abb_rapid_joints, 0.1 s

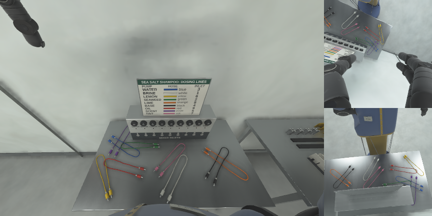R joints 154 -3 -85 98 -71 55 98, 368 315 1709, 11 9 -99, -32 95 5, 114, tips 0 -72 177, 15 65 178, -15 65 178. Torso joints 925. Base. Camera 139 -3 1746, 73 -1 -68, -1 -100 0
MoveAbsJ [153.9,-3.0,-84.5,97.6,-71.1,54.5,98.2], vmax, fine, tool0;
g_MoveTo 114.4;
Set_thumb [0.0,-71.7,176.7];
Set_index [15.2,65.1,178.1];
Set_middle [-15.2,65.1,178.1];
Set_torso [924.5];
Set_base [0.0,0.0,0.0];

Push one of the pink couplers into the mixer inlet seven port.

MoveAbsJ [149.9,0.4,-84.5,105.3,-66.7,46.8,97.9], vmax, fine, tool0;
g_MoveTo 97.4;
Set_thumb [0.0,-64.2,176.7];
Set_index [15.2,53.2,178.1];
Set_middle [-15.2,53.2,178.1];
Set_base [-0.1,0.0,0.0];
